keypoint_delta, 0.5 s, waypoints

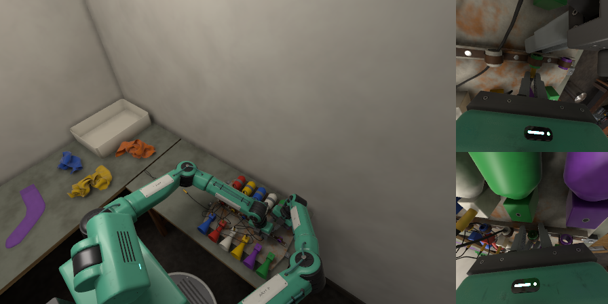R 237 1117 455, -49 85 -21, 78 32 -54, 27. L 197 1113 405, 25 95 -19, 78 -32 -53, 10. Base. Camera 1145, 1 76 66, 100 -1 0

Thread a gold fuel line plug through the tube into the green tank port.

R500500500 L507500511494503505509497495 B500500500
